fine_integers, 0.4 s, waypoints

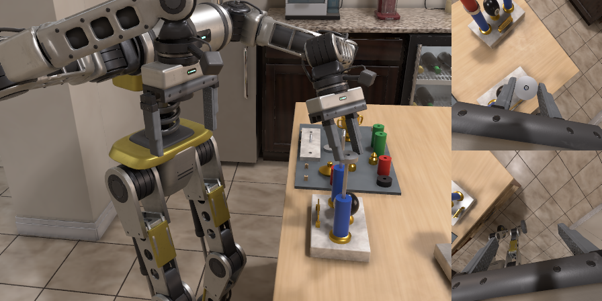R 394 -320 366, 0 0 -100, 0 -100 0, 110. L 518 7 242, 43 -16 -89, -35 -94 0, 40. Camera 886 -790 668, -59 68 -44, 76 65 -3
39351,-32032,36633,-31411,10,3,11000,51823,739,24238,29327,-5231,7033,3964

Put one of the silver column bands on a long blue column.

39353,-32018,36635,-31411,5,2,11000,51814,734,21452,29322,-5228,7036,3081
